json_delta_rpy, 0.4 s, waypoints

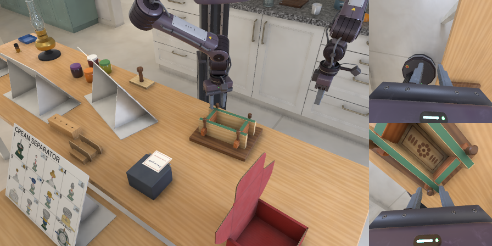R 310 -41 904, 0 0 -100, 18 -98 0, 40. L 408 342 971, -1 -1 -100, 81 -58 0, 34. Base. Camera 1306 -225 1666, -76 3 -65, 7 100 -4

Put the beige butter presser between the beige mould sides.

{"right": {"position": {"x": -10.5, "y": -8.5, "z": 25.7}, "rotation": {"roll": -0.1, "pitch": 0.0, "yaw": -3.9}, "grip": 0.52}, "left": {"position": {"x": -0.3, "y": -0.1, "z": 0.0}, "rotation": {"roll": 0.1, "pitch": 0.0, "yaw": 0.0}}}
